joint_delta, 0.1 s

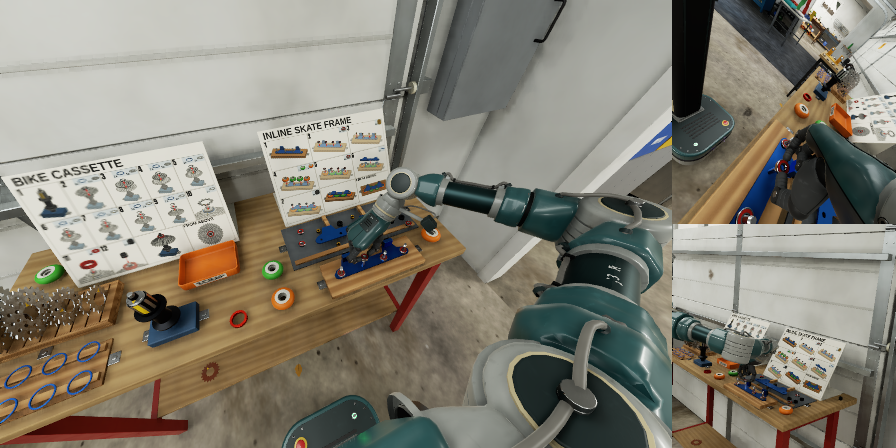R joints 69 75 -82 108 117 -67 -74, 407 -230 58, 0 0 -100, -14 99 0, 8, tips 17 30 107, 18 62 108, 6 44 65, -10 41 58, -22 41 52. Torso joints 697. Base. Head -23 48. Camera 125 -35 567, 62 -26 -74, -39 -92 0

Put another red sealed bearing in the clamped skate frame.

R496499498500498505498496t500501498i501496498m500500500r500500500l501499500 B500500500 E501500
